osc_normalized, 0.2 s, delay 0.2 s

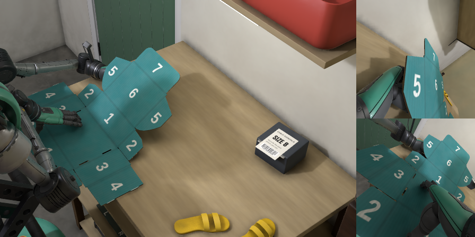R 281 66 803, -2 1 -100, 100 -1 -2, 96, tips 15 -36 106, 21 130 107, 4 133 108, -13 131 105, -30 124 84. L 564 73 854, -28 -96 -7, -96 28 -1, 84, tips 15 3 125, 21 -96 126, 4 -96 125, -12 -97 121, -28 -97 106. Base. Camera -81 -1133 1978, 43 59 -68, 81 -58 0

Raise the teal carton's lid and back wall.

[0.000, -0.001, -0.020, 0.000, 0.000, 0.000, -1.00, 0.000, 0.000, 0.000, 0.000, 0.000, 0.000, 0.000, 0.000, 0.000, 0.000, 0.000, 0.000, 0.000, 0.000, 0.000, 0.000, 0.000, 0.000, 0.000, 0.000, 0.000, -0.75, 0.000, 0.000, 0.000, 0.000, 0.000, 0.000, 0.000, 0.000, 0.000, 0.000, 0.000, 0.000, 0.000, 0.000, 0.000, 0.000, 0.000, 0.000]
